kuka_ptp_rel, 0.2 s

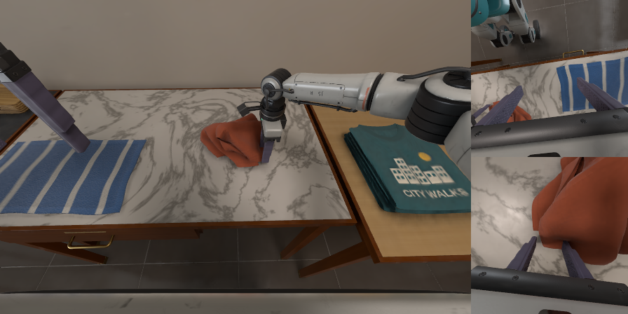R joints 88 15 -107 64 -84 73 -43, 560 -103 185, 0 -1 -100, 100 2 0, 60. L joints 145 68 -115 117 -60 104 -131, 337 314 474, -1 -1 -100, -1 100 -1, 128. Torso joints 366. Base. Head 0 52. Camera 145 0 683, 62 0 -79, 0 -100 0

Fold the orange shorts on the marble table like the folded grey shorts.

R: PTP_REL {A1 -1.04, A2 -0.25, A3 -0.12, A4 -0.82, A5 -0.31, A6 -0.83, A7 -0.57}
L: PTP_REL {A1 -0.04, A2 -0.09, A3 -0.01, A4 -0.04, A5 0.01, A6 -0.04, A7 0.02}
